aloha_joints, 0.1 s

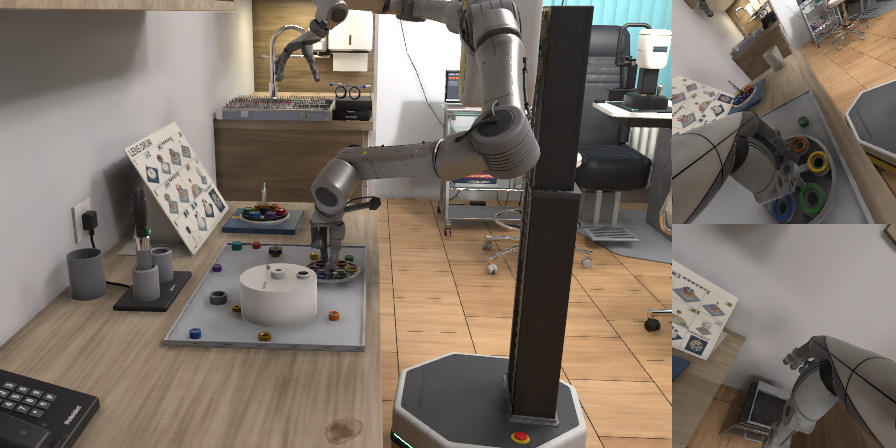R joints 71 77 -61 105 -113 69 -126, 634 -295 380, 0 0 -100, 100 -8 0, 104, tips 9 -10 133, 25 112 135, 7 113 135, -11 113 131. L joints -11 62 -16 115 82 -53 -52, 390 398 41, 0 0 -100, -40 92 0, 18, tips 15 -31 134, 26 -65 135, 6 -65 135, -11 -43 67. Torso joints 808. Base. Camera 118 1794 574, 18 -94 -30, -98 -19 1
[-0.198, 1.078, -0.280, 2.009, 1.430, -0.923, -0.915, 0.17, 0.015, -0.031, 0.134, 0.026, -0.065, 0.135, 0.006, -0.065, 0.135, -0.011, -0.043, 0.067, 1.233, 1.336, -1.056, 1.839, -1.976, 1.207, -2.194, 1.00, 0.009, -0.010, 0.133, 0.025, 0.112, 0.135, 0.007, 0.113, 0.135, -0.011, 0.113, 0.131, 0.808, 0.000, 0.000, 0.000]

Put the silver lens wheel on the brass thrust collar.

[-0.167, 1.083, -0.281, 2.081, 1.373, -0.940, -0.778, 0.03, 0.016, -0.043, 0.130, 0.025, -0.059, 0.133, 0.006, -0.059, 0.133, -0.011, -0.043, 0.064, 1.232, 1.335, -1.057, 1.838, -1.976, 1.206, -2.195, 1.00, 0.009, -0.010, 0.133, 0.025, 0.112, 0.135, 0.007, 0.113, 0.135, -0.011, 0.113, 0.131, 0.808, 0.000, 0.000, 0.000]
